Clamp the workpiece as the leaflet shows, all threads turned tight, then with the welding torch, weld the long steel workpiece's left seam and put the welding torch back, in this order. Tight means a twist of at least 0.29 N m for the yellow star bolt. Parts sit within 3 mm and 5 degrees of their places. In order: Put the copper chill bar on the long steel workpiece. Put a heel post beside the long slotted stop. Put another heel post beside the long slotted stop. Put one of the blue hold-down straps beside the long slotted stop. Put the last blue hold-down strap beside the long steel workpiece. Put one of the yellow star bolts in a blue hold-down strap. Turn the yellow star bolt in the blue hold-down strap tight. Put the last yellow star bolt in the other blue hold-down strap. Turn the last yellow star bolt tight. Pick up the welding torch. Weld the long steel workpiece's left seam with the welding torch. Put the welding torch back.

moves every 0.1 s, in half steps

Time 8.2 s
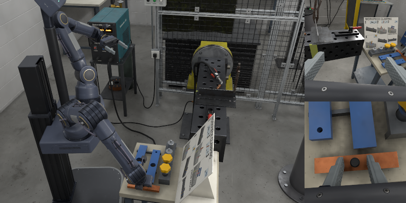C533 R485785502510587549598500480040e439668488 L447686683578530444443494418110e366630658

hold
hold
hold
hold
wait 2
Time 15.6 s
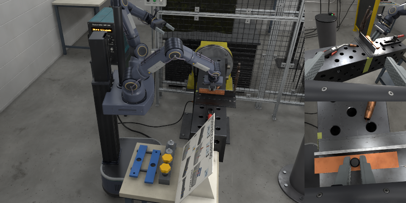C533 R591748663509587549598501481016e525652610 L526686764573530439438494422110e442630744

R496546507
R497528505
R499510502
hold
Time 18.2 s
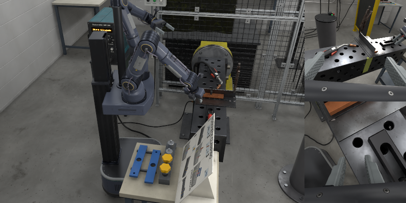C533 R564745628529586542582500443034e494637597 L525686764573530439438494422110e442630744

R432508417500530500500
R432510417500528500500
R434510415500528500500
R434510415500530500500
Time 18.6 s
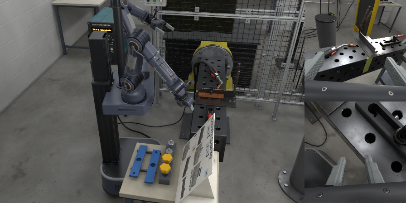C533 R551747611538586535568500427034e481634595 L525686764573530439438494422110e442630744

R434510415500530500500
R434510415500530500500
R434510415500530500500
R432510414500530500500
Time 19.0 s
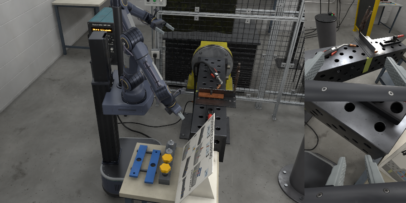C533 R537749593545585526550500414034e473633597 L525686764573530439438494422110e442630744

R434510415500528500500
R434510415500528500500
R437510418500528500500
R441508425500526500500
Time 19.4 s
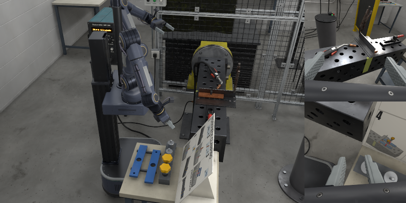C533 R523751575550585517532500405034e471633596 L525686764573530439438494422110e442630744

R453506440500522500500
R465504458500516500500
R483504479500508500500
R494502494
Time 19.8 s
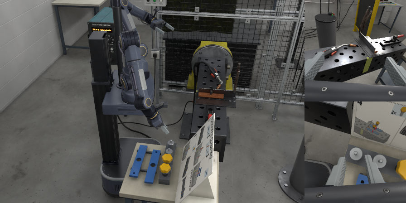C533 R515752566552585511520501402034e470634594 L525686764573530439438494422110e442630744

hold
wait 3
R502498501
R502500501
R502500501
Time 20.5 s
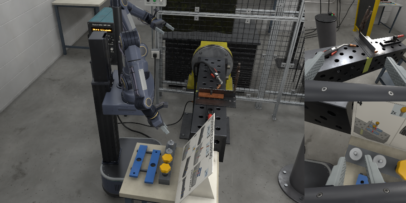C533 R516752566552585511520501402034e471634594 L525686764573530439438494422110e442630744

hold
hold
R509522504e503512478
R520546506
R526570508
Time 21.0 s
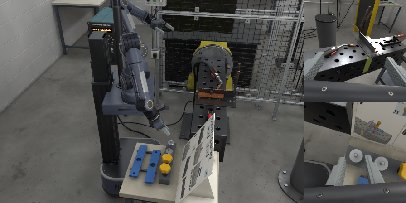C533 R518757566552585511520501402034e472636590 L525686764573530439438494422110e442630744

R529580507498502499500
R520572506
R508552503
R502528501
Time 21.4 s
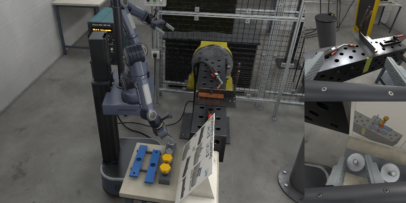C533 R522770567552585511519500402034e477646577 L525686763573530439438494422110e442630744

hold
hold
hold
hold
R500498500500500500466
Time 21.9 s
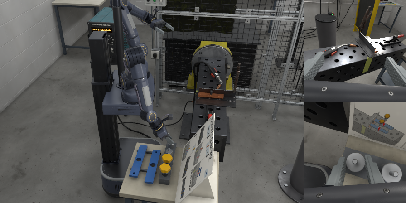C533 R522772567552585510519500402034e477647576 L525686764573530439438494422110e442630744

hold
hold
R499500502
hold
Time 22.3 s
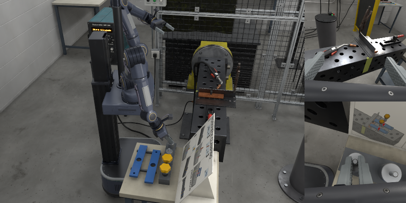C533 R522772567552585510519500402010e477647576 L525686764573530439438494422110e442630744

hold
hold
hold
R499482502
R499462502
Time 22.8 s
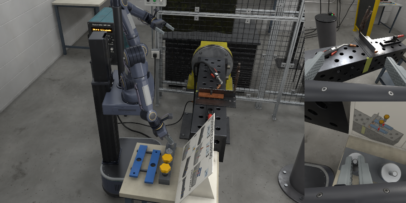C533 R522770567552585510519500402009e477646577 L525686763573530439438494422110e442630744

R502444501
R505434503
R518418512
R533410522
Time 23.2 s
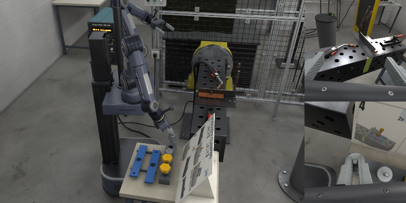C533 R525756569552585510519500402009e474637588 L525686763573530439438494422110e442630744

R550410530
R560418537
R564428545
R565438555
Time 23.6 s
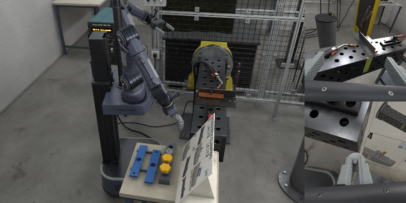C533 R535742576552585510520500402009e468630601 L525686764573530439438494422110e442630744

R567450566
R566466577
R565482583
R563492587
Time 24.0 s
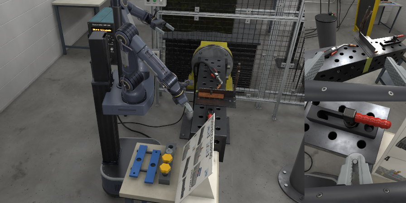C533 R551735593552585510520499402009e466630603 L525686764573530439438494422110e442630744

R561494586
R562494584
R570496575
R582498564
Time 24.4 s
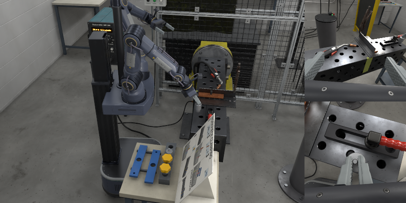C533 R563735608552585510520499402009e475631601 L525686764573530439438494422110e442630744

R593498537e584512510
R599496513e586514518
R601500492e586520518
R594508481e580528512
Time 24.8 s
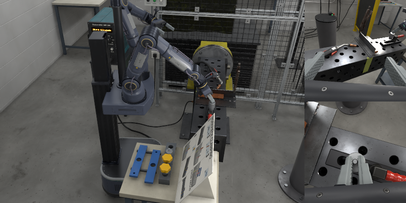C533 R586736612551585510520500402009e494634603 L525686764573530439438494422110e442630744

R568528480
R539546488
R513550494
R502540497
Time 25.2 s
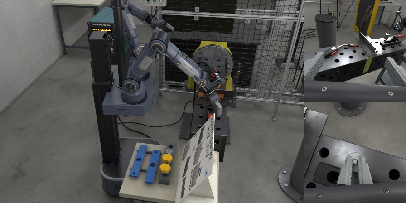C533 R594744610552585510520500402009e506641603 L526686764573530439438494422110e442630744

R496520499
hold
hold
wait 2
R498496499
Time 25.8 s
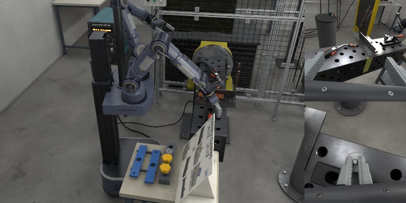C533 R594747610552585510519500402009e508642602 L526686764573530439438494422110e442630744

R499500497
R499504494
R499510494
R499516497
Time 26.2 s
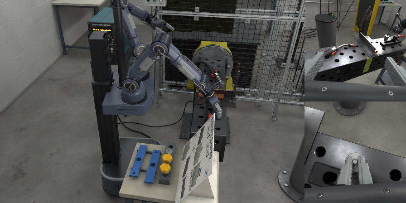C533 R594748609552585510519500402009e508643602 L526686764573530439438494422110e442630744

R498520499
R498524499
R497518501
hold
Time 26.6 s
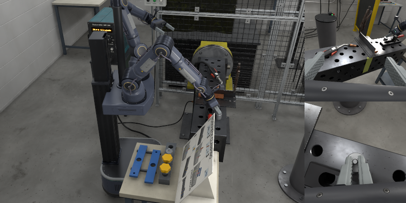C533 R594753609552585510519500402010e511645600 L526686764573530439438494422110e442630744

hold
hold
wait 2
R497496498
hold
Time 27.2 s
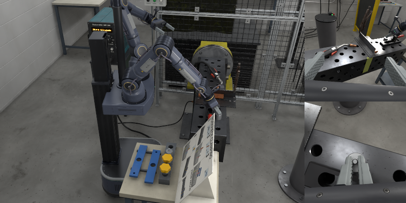C533 R594754609552585510519500402010e511645600 L526686764573530439438494422110e442630744

hold
R497498498500500500524
hold
hold
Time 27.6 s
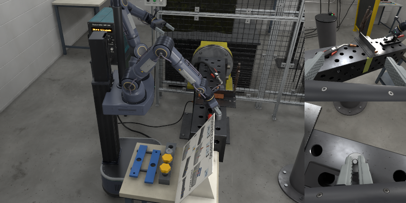C533 R594754609552585511520501402010e511646599 L525686764573530439438494422110e442630744

hold
hold
hold
hold
hold
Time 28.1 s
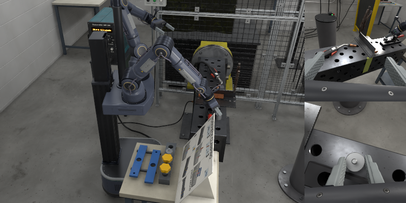C533 R594753608552585510519500402034e511645600 L525686764573530439438494422110e442630744

R497474501
R496448499
R487420491
R470416480499500502500
